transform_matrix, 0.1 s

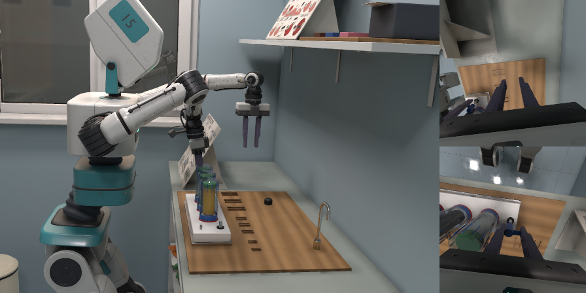R 377 97 109, 17 0 -99, -3 100 0, 40. L 579 239 220, 0 0 -100, 100 8 0, 35. Base. Camera 252 -1618 619, 11 97 -22, 99 -10 5
right matrix: -0.985 -0.031 0.171 0.377 -0.031 1.000 0.005 0.097 -0.171 -0.001 -0.985 0.109; gripper: 0.040
left matrix: -0.077 0.997 0.002 0.579 0.997 0.077 0.003 0.239 0.003 0.002 -1.000 0.220; gripper: 0.035
base: 0.000 0.000 0.000

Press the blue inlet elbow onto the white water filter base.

right matrix: -0.985 -0.031 0.170 0.377 -0.030 1.000 0.005 0.097 -0.170 -0.001 -0.985 0.096; gripper: 0.029
